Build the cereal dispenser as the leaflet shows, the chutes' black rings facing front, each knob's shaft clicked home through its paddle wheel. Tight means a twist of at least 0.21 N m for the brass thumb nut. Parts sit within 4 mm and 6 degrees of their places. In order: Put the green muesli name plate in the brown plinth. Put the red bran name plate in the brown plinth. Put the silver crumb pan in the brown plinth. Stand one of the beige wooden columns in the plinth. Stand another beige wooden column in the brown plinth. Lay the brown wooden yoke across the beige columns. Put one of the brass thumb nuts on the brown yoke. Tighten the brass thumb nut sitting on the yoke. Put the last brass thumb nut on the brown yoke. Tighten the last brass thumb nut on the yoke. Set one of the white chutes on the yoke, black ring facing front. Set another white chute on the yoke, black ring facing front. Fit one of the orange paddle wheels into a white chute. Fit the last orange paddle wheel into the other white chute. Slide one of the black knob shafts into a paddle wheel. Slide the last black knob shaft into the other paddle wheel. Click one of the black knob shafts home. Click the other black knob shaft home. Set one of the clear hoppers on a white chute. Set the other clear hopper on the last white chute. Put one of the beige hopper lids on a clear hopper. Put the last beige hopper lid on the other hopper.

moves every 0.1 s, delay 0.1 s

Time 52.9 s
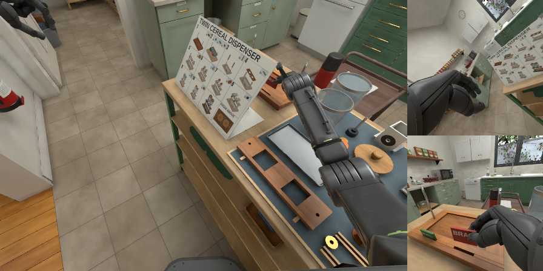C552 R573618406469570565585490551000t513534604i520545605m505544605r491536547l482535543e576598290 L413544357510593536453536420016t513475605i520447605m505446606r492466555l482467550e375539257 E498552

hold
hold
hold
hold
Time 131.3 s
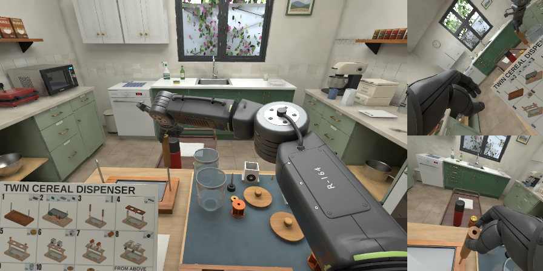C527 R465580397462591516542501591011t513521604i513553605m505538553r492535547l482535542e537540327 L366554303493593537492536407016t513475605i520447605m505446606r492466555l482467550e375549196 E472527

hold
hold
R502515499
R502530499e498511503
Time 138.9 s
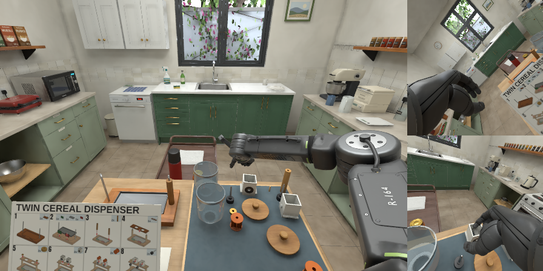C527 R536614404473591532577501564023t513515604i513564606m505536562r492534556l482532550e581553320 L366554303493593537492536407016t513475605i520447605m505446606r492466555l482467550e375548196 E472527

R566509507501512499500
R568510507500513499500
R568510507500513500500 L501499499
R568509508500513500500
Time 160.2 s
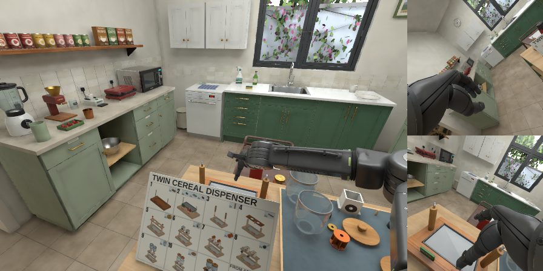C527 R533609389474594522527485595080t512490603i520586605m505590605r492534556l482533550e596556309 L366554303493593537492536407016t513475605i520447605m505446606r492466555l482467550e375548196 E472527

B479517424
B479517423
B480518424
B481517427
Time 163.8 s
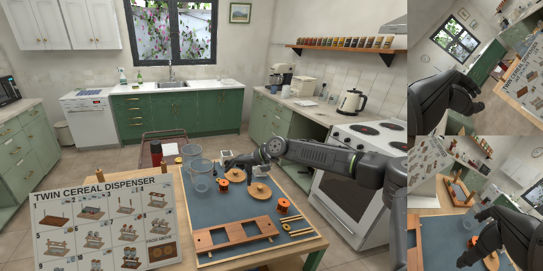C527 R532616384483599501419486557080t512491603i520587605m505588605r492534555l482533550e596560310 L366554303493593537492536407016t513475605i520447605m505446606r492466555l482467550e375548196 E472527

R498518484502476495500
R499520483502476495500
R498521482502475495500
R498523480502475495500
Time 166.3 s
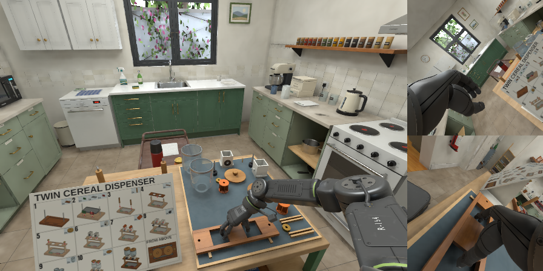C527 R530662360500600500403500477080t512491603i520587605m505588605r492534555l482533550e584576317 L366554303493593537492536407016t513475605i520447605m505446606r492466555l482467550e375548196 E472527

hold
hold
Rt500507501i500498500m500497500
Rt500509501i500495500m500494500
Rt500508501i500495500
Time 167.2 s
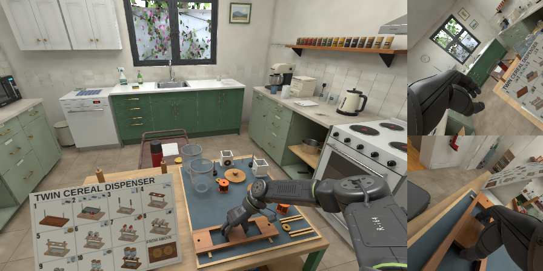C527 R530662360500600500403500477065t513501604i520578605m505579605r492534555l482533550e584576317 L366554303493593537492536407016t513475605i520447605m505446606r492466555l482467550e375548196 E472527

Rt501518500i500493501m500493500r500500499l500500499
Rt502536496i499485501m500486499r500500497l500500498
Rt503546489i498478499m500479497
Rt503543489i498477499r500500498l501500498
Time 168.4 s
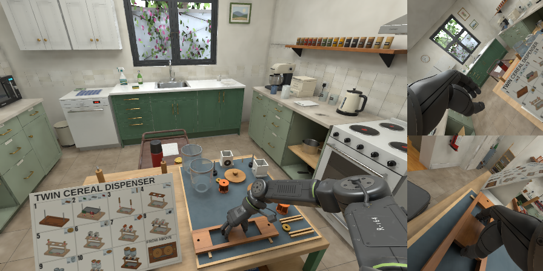C527 R530662360501600500403500477060t513505605i519578606m505578605r492534549l482533544e584576317 L366554303493593537492536407016t513475605i520447605m505446606r492466555l482467550e375548196 E472527

R504474504500503500500e508485498
R510461513501509500500e513480496
R517454522501515500500e515479494
R523451529500520500500e516481491
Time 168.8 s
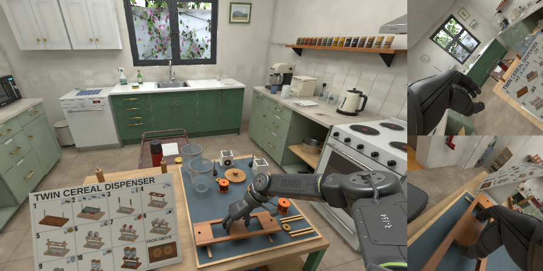C527 R533652364501600500401501485060t513505605i519578606m504578605r492535547l482534544e588570315 L366554303493593537492536407016t513475605i520447605m505446606r492466555l482467550e375548196 E472527

R525451533500522501500e513484493
R527451535500523500500e510485495
R527451536500523500500e508485495
R527451536500523500500e505485497
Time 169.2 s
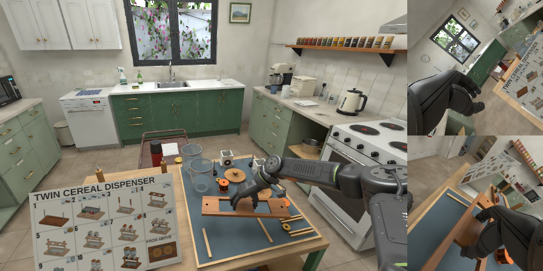C527 R541636375501600500400501510060t513505605i519578606m504578605r492535547l482534543e592565313 L366554303493593537492536407016t513475605i520447605m505446606r492466555l482467550e375548196 E472527

R527451535500523500500
R527451535500524500500
R527451535500524500500t502542489i500476499r500501499l500501499
R527451536501524500500
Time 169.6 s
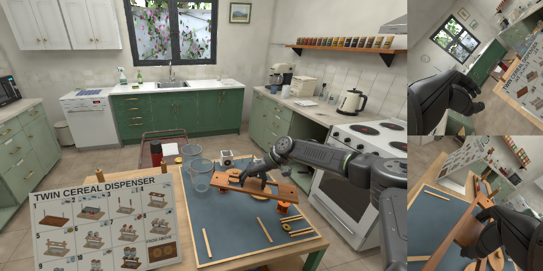C527 R550621387500600499406501535060t513505605i520578606m504578605r492535547l482534543e593561312 L366554303493593537492536407016t513475605i520447605m505446606r492466555l482467550e375548196 E472527

R525454534501522500500
R518466524501516500500
R510480513
hold
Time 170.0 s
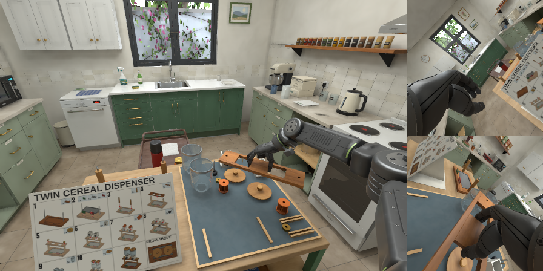C527 R556610395500600499415500553060t512505605i520578606m505578605r492535547l482535543e591558313 L366554303493593537492536407016t513475605i520447605m505446606r492466555l482467550e375548196 E472527

hold
hold
hold
hold
B501498506
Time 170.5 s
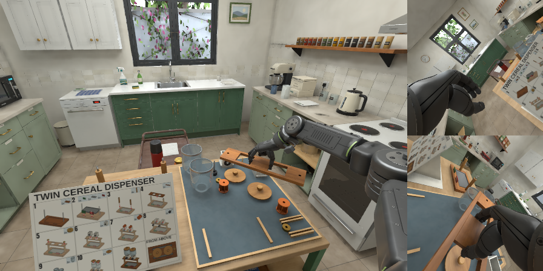C527 R557609396500600500415500553060t512505605i521578606m505578605r492535547l482535543e591558313 L366554303493593537492536407016t513475605i520447605m505446606r492466555l482467550e375548196 E472527

B503495516
B506491528
B508488538
B510485548
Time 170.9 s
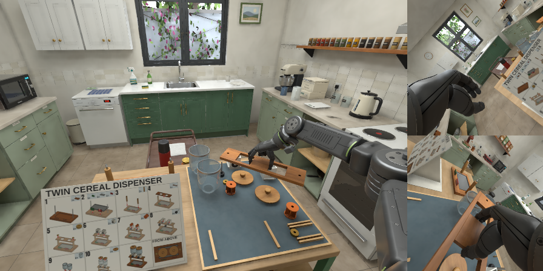C527 R557609396500600500415500553060t512505605i521578606m505578605r492535547l482535543e591558314 L366554303493593537492536407016t513475605i520447605m505446606r492466555l482467550e375548197 E472527

B512482557
B514480564
B516478570
B517477574
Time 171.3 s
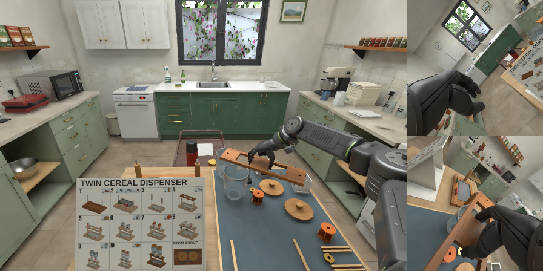C527 R557609396500600500415500553060t512505605i521578606m505578605r492535547l482535543e591558314 L366554303493593537492536407016t513475605i520447605m505446606r492466555l482467550e374548196 E472527

B517476576
B517476577
Rt504542489i498477499r499501500 B517477576
B516478573
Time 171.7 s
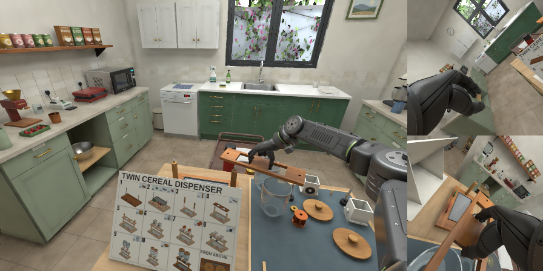C527 R556609396500600500415500553060t512505605i520578606m505578605r492536547l482535543e591558313 L366554303493593537492536407016t513475605i520447605m505446606r492466555l482467550e374548196 E472527

B515479568
B513481562
B512483555
B510485546
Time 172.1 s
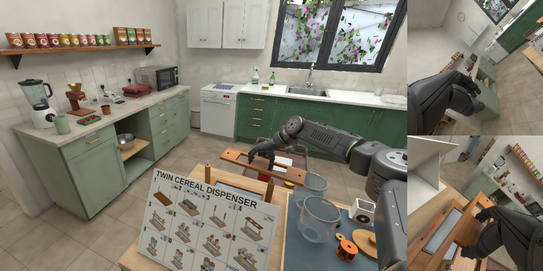C527 R557609396500600500415500553060t512505605i520578606m505578605r491536547l482535543e591558313 L366554303493593537492536407016t513475605i520447605m505446606r492466555l482467550e375548195 E472527

B508488536
B505492525
B502496514
hold
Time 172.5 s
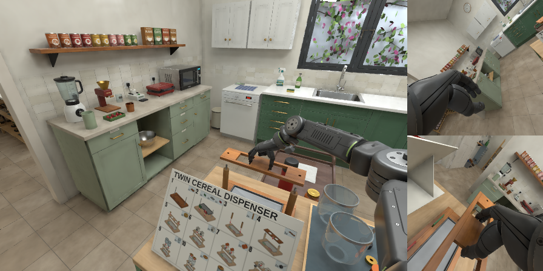C527 R557609396500600500415500553060t512505605i520578606m505578605r491536547l482535543e591558312 L366554302493593537492536407016t513475605i520447605m505446606r492466555l482467550e375548195 E472527

hold
hold
hold
hold
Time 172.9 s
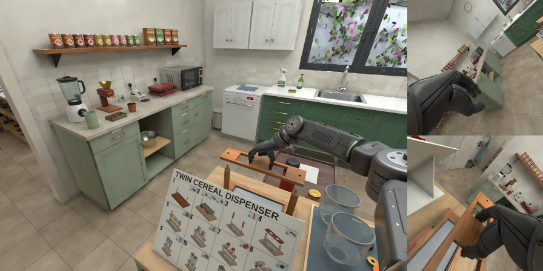C527 R557609396500600500415500553060t512505605i520578606m505578605r491536547l482535543e591558314 L366554303493593537492536407016t513475605i520447605m505446606r492466555l482467550e375548196 E472527

R501512499
R501522498499501500500
R501521498
R500513498
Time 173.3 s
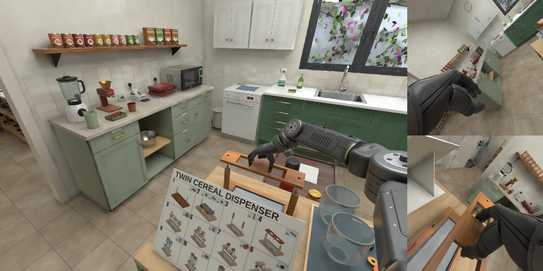C527 R557614396500600499416501554060t512505605i520578606m505578605r491536547l482535543e591559314 L366554303493593537492536407016t513475605i520447605m505446606r492466555l482467550e375548196 E472527

hold
hold
hold
hold
Rt505542489
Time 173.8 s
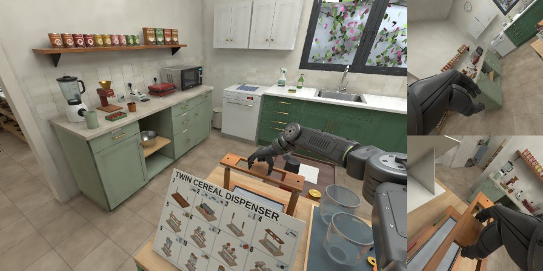C527 R557616396500600499416501554060t512505605i520578606m505578605r491536547l482535543e591560314 L366554303493593537492536407016t513475605i520447605m505446606r492466555l482467550e375548196 E472527

hold
R500498498
hold
hold
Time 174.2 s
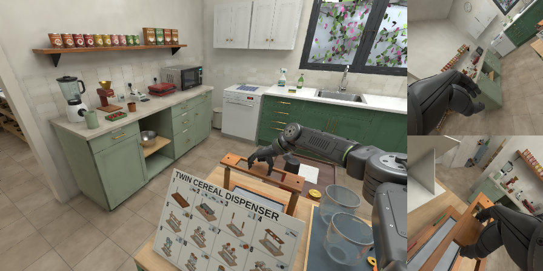C527 R557616396500600499416501554060t514505605i520578606m505578605r491536547l482535543e591560314 L366554303493593537492536407016t513475605i520447605m505446606r492466555l482467550e375548196 E472527

R501506497501498500500
R501513496501497500500
R501513496
Rt502542489m500478497
R500502498500499500500
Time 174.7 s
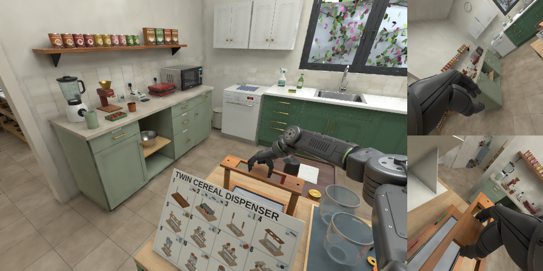C527 R557619395500600499415500552060t514505605i520578606m505578605r491536547l482535543e591561314 L366554303493593537492536407016t513475605i520447605m505446606r492466555l482467550e375548196 E472527

hold
hold
hold
R500499499
R500501499
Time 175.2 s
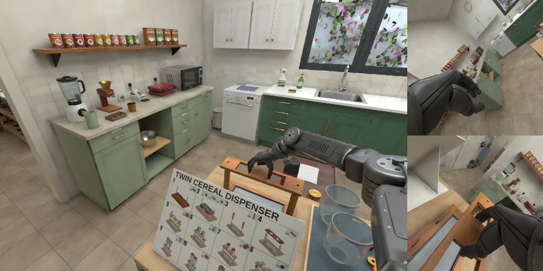C527 R557620395500600499414500551060t514505605i520578606m505578605r491536547l482535543e590562314 L366554303493593537492536407016t513475605i520447605m505446606r492466555l482467550e375548196 E472527

R500503499t501542489
R500505498
R500506498
R500507498
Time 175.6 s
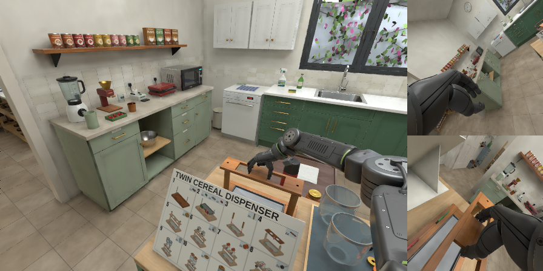C527 R557621395500600499414500552060t513505605i520578606m505578605r491536547l482535543e590562314 L366554303493593537492536407016t513475605i520447605m505446606r492466555l482467550e375548196 E472527

R500508498
R500508499
R500499499500500500500
hold
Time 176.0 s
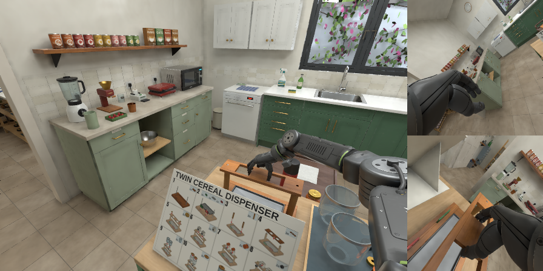C527 R557623396501600499414501552060t512505605i520578606m505578606r491536547l482535543e590563315 L366554303493593537492536407016t513475605i520447605m505446606r492466555l482467550e375548196 E472527

hold
hold
hold
hold
R501493498501500501500
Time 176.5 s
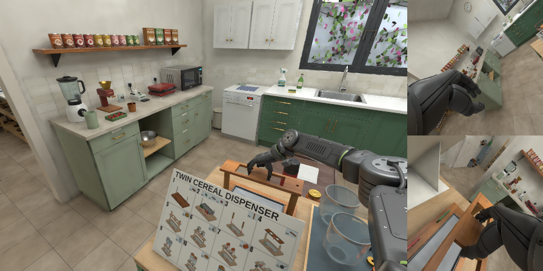C527 R557622396501600499414502552060t512505605i520578606m505578606r491536547l482535543e590563315 L366554303493593537492536407016t513475605i520447605m505446606r492466555l482467550e375548196 E472527

R501488498
R501488498
hold
R499495498500499501500
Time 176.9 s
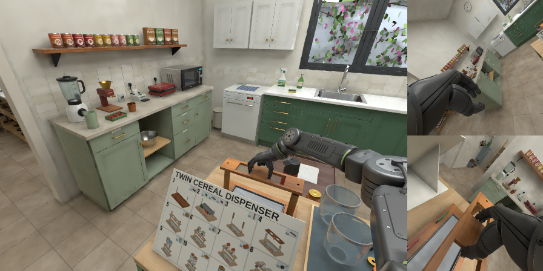C527 R557620395501600499415501552060t512505605i520578606m505578606r491536547l482535543e591562314 L366554303493593537492536407016t513475605i520447605m505446606r492466555l482467550e375548196 E472527

hold
hold
hold
R500500498502502500500
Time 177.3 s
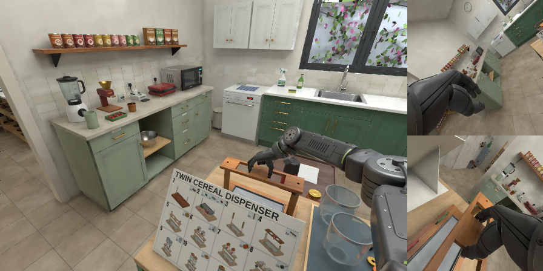C527 R557619395500600499414500551060t512505605i520578606m505578606r491536547l482535543e590562314 L366554303493593537492536407016t513475605i520447605m505446606r492466555l482467550e375548196 E472527

R500501497503503500500
R500501497503503500500
hold
hold
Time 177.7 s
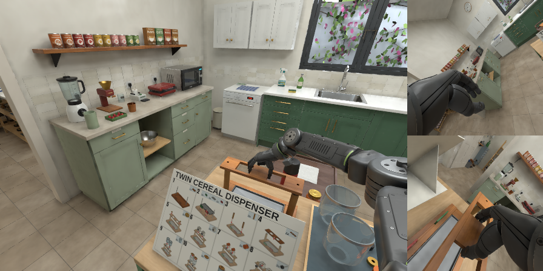C527 R557620395500600502416499554060t512505605i520578606m505578606r491536547l482535543e592562313 L366554303493593537492536407016t513475605i520447605m505446606r492466555l482467550e375548196 E472527

hold
hold
hold
R500501498
R500503498
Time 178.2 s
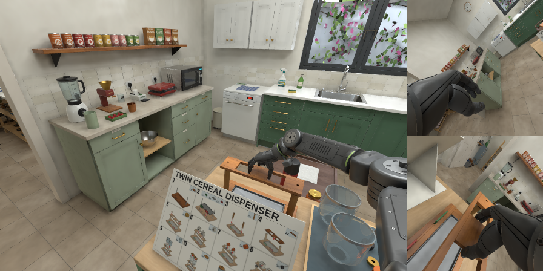C527 R557620395500600502416499554060t512505605i520578606m505578606r491536547l482535543e592562312 L366554303493593537492536407016t513475605i520447605m505446606r492466555l482467550e375548196 E472527

R500505499t504542489m500478496
R500506499
R500506499
R500506499
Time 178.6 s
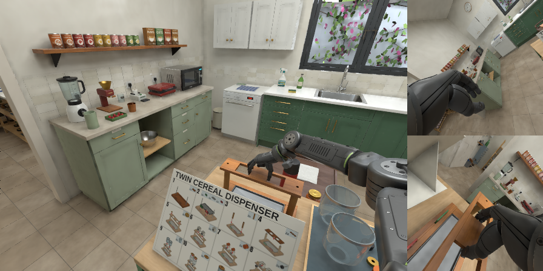C527 R557623395500600502416499554060t512505605i520578606m506578606r491536547l482535543e592563313 L366554303493593537492536407016t513475605i520447605m505446606r492466555l482467550e375548196 E472527

R500506498
R500506498
R500507498
R501508499
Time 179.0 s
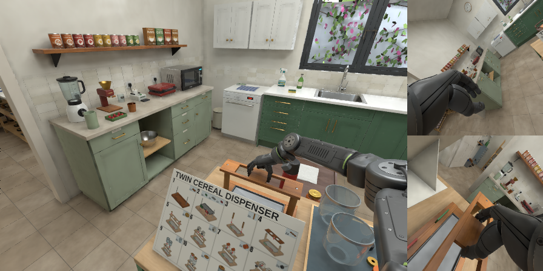C527 R557624395500600502416498554060t512505605i520578606m506578605r491536547l482535543e592563313 L366554303493593537492536407016t513475605i520447605m505446606r492466555l482467550e375548196 E472527

R500498499
hold
Rt505542489
hold
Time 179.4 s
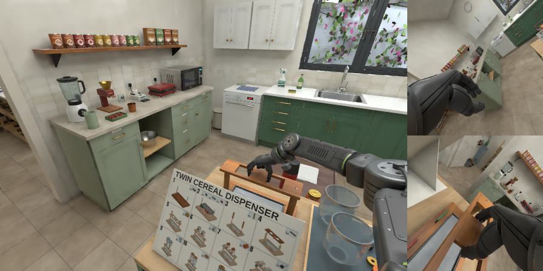C527 R557624395500600502416499554060t512504605i520577606m506578605r491536547l482535543e592563313 L366554303493593537492536407016t513475605i520447605m505446606r492466555l482467550e375548196 E472527

hold
hold
R501499498
R501497498
R501498498
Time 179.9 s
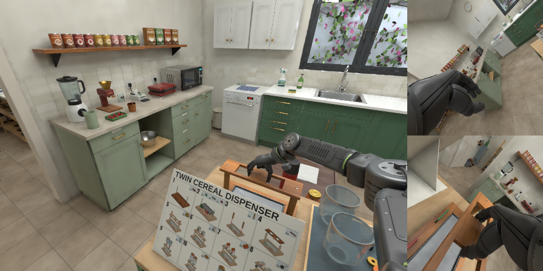C527 R557624395500600502416499554060t513505605i520577606m506578605r491536547l482535543e592563313 L366554303493593537492536407016t513475605i520447605m505446606r492466555l482467550e375548196 E472527

R500500498
R500503498
R500505498
R500506498
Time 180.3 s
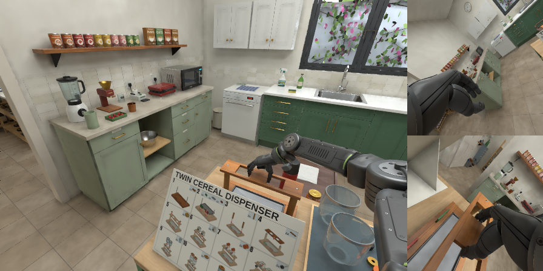C527 R557625395500600502416499554060t513505605i520577606m506578605r491536547l482535543e592564313 L366554303493593537492536407016t513475605i520447605m505446606r492466555l482467550e375548196 E472527

R500507498
R500507498
hold
hold
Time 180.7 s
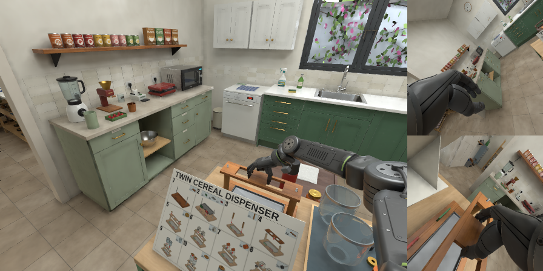C527 R557627395500600502416499554060t513505605i520578606m506578605r491536547l482535543e591564313 L366554303493593537492536407016t513475605i520447605m505446606r492466555l482467550e375548196 E472527

hold
hold
R500499499
hold
Rt505542489
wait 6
Rt502523498i499488500m499489499
Rt499500500i500499500m500499500
Rt500499500i500501500m500501500
Rt500499500i500502500m500501500
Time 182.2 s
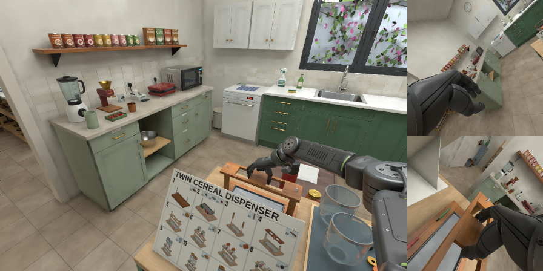C527 R557627395500600502416499554063t512502605i520578605m505579605r491536547l482535543e591565313 L366554303493593537492536407016t513475605i520447605m505446606r492466555l482467550e375548196 E472527

Rt501499500i500502500m500502500
Rt501499499i500502500m500503500
Rt500492499i500507500m500508500r500499503l500499503
Rt500487498i500507499m500509500
